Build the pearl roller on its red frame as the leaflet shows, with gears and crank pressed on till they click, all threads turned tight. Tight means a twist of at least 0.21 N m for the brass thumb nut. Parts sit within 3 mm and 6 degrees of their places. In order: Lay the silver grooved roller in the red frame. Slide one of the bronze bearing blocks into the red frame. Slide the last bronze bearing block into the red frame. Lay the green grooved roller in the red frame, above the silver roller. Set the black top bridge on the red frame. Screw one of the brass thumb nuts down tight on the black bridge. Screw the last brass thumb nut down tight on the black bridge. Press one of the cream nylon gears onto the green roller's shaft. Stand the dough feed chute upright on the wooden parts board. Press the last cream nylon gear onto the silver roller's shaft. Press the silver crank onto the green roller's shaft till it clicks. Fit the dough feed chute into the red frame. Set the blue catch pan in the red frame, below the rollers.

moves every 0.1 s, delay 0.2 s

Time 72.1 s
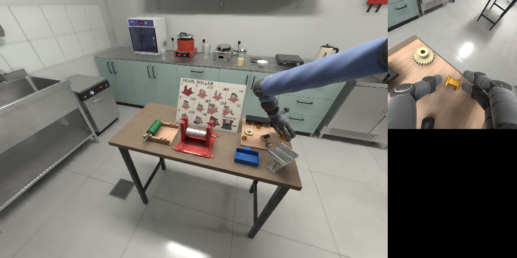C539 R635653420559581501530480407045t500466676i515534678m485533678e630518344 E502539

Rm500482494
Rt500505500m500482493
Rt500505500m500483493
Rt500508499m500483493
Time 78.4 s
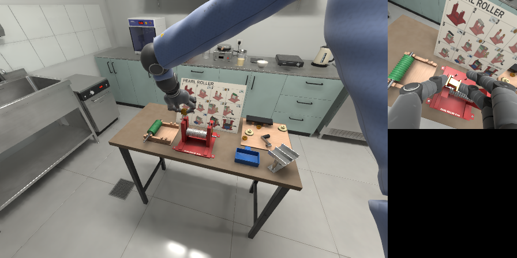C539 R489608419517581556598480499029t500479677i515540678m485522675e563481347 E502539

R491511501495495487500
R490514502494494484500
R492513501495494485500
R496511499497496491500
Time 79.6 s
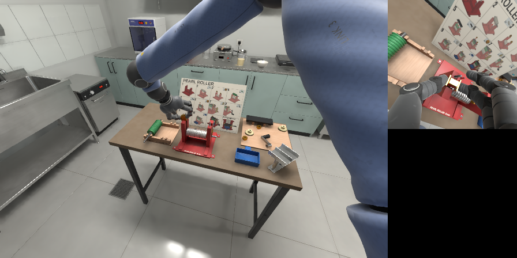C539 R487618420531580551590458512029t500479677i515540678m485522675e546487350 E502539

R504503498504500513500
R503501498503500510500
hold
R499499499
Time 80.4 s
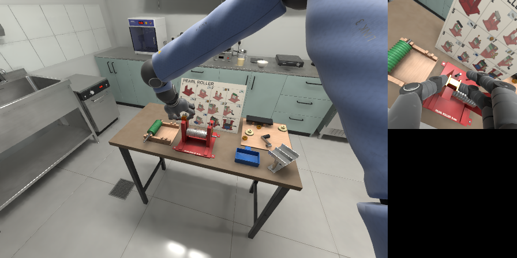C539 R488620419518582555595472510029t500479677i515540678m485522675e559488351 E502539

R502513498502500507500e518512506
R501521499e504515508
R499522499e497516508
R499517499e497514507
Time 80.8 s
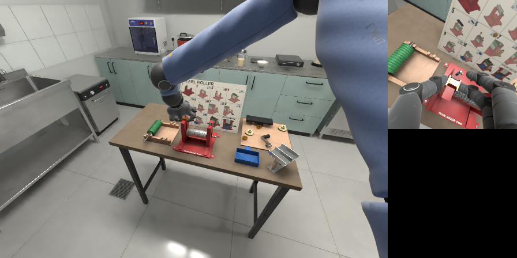C539 R489626419511581557598480510029t500479677i515540678m485522675e565492353 E502539

R500512499e498511505
R500507499
hold
R500500499
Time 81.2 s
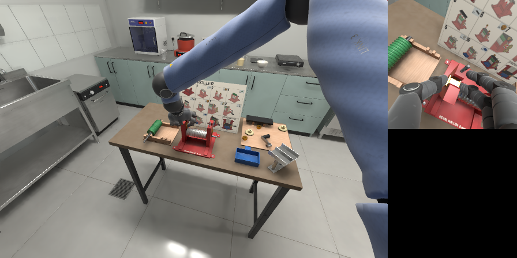C539 R489631419511581557598480510029t500479677i515540678m485522675e564495355 E502539

hold
hold
R500501499t500499500m500489496
Rt500501500m500499500
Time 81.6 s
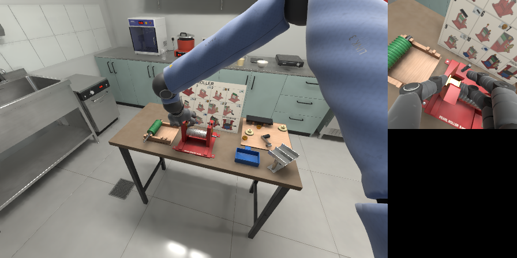C539 R489632419511581557597480510029t500479677i515540678m485522675e564495355 E502539

Rt500499500i500502500m500502500
Rt500499500i500503500m500504501
Rt500498499i500505500m500504500
Rt500489499i500508500m500509501
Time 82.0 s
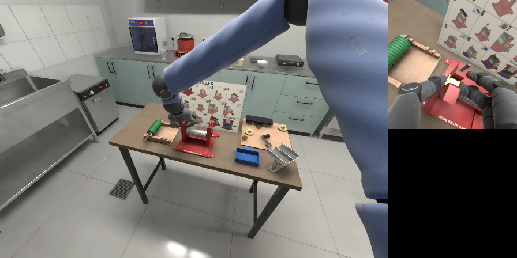C539 R489632419511581557597480510034t500476678i515542678m485523675e564495355 E502539

R499499499t500478499i500512500m500515502
Rt500482500i500507500
Rt500491500i500501500m500510502
Rt500499500i500496500
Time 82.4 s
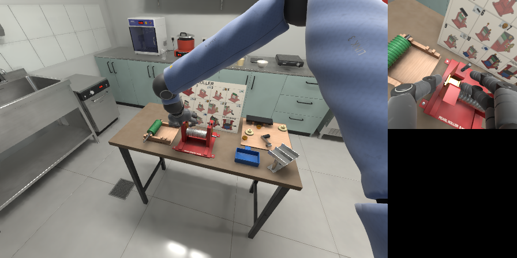C539 R489632419511581557597480510064t500458677i515552678m485536677e564495355 E502539

Ri500494500
Ri500493500
Ri500493500m500501500
hold
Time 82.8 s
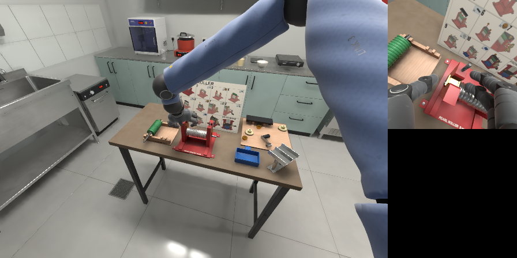C539 R489632419511581557597480510065t500456677i515547678m485541678e564495355 E502539

R499496497
R498492494
R496484489
R495475483500501500500
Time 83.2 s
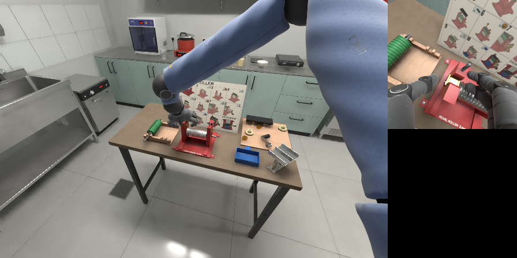C539 R489631418511581557597480510063t500456677i515542678m485541678e564494354 E502539

R492471480499506500500
R488470481498513501500
R484475486496520501500e465487493
R482482492495526501500e448484489
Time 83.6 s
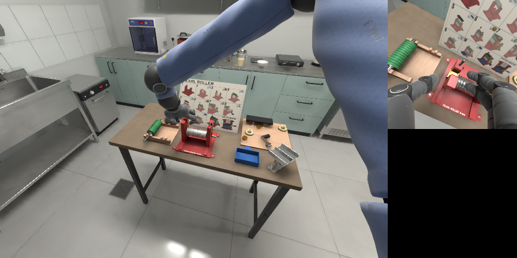C539 R486619411515582555598481501063t500456677i515542678m485541678e560487351 E502539

R481490498495529501500e441487487
R483497504496529502500e446500491
R485501508496529503500e458515501
R486504509496529504500e462519503
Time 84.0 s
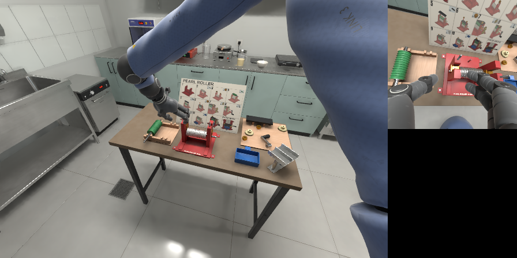C539 R480615410532586539591483462063t500456677i515542678m485541678e538482346 E502539

R486505509497529504500e462520502
R487504509498529504500e468525505
R486504508498529504500e471525504
R487505509499529505500e472523503
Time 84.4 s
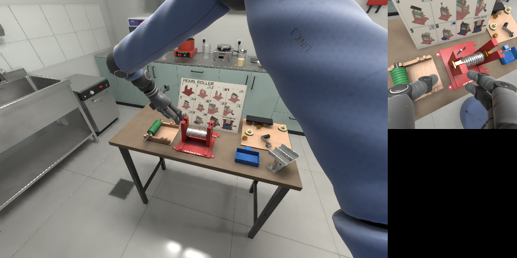C539 R474618413540590518566485427063t500456677i515542678m485541678e523491347 E502539

R487505509500528505500e477525504
R488504509500528505500e478524503
R489505509500528505500e481525504
R488504508501528505500e487526506
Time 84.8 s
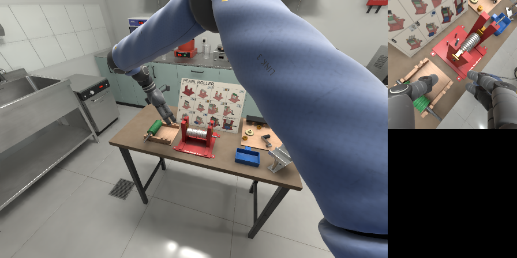C539 R468620417537593498529487405063t500456677i515542678m485541678e513500347 E502539

R488505508502529505500e491524506
R489505508503529505500e493520506
R489504508503529505500e496514504
R489504507503528504500e501514505
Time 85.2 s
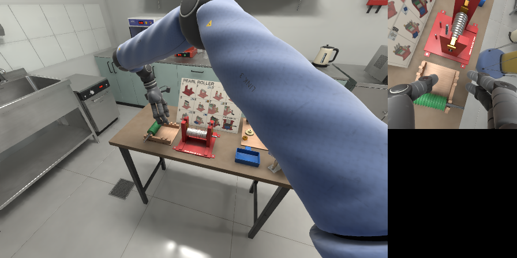C539 R462623421526596486485490402063t500456677i515542678m485541678e509508349 E502539

R489504507504528504500e508516509
R489505507504529504500e513514510
R489505508504529504500e514514510
R488504507505529503500
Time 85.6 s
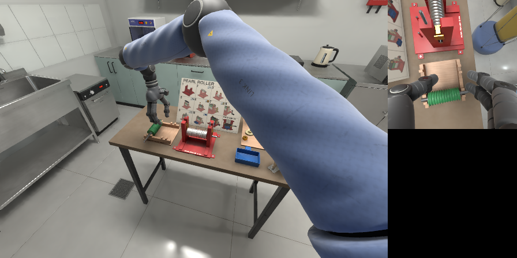C539 R457626425514597482445493417063t500456677i515542678m485541678e512513352 E502539

R489505506505529503500
R489504506505529502500e515514509
R489504507505529501500e510509505
R486504506506529501500
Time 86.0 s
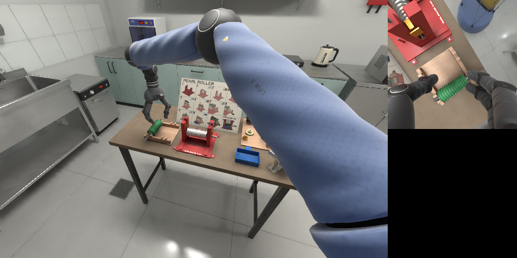C539 R451628428503599486414496449063t500456677i515542678m485541678e520518356 E502539

R487504506506529500500
R488505506505529500500
R487505507505528500500e494514502
R487505506505527499500e486507498
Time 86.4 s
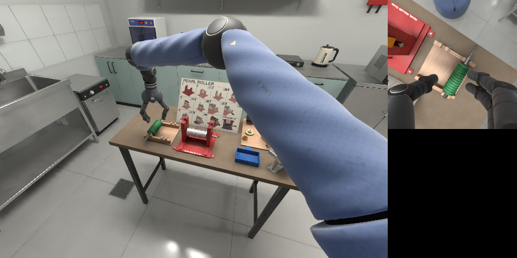C539 R445631432499600494400498491063t500456677i515542678m485541678e523523359 E502539

R489508504504523498500
R493515502503515499500
R497516501502508500500
R499508500501504500500
